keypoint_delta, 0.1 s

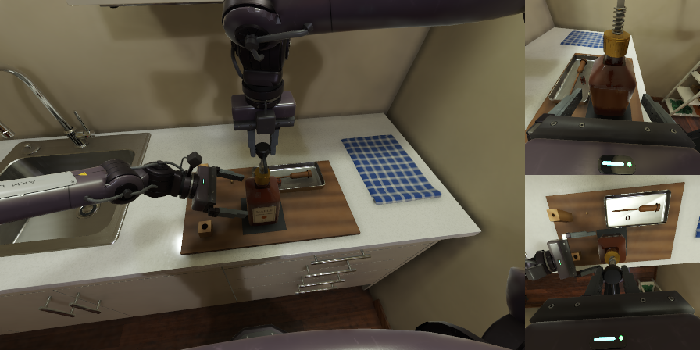R 1 326 347, 0 100 0, 99 0 13, 32. L -59 484 338, 89 45 11, 13 0 -99, 110. Base. Camera 610, 0 76 64, 100 0 0

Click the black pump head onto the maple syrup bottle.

R500500500509500501490500498 L470465490499499498500500498 B500500500
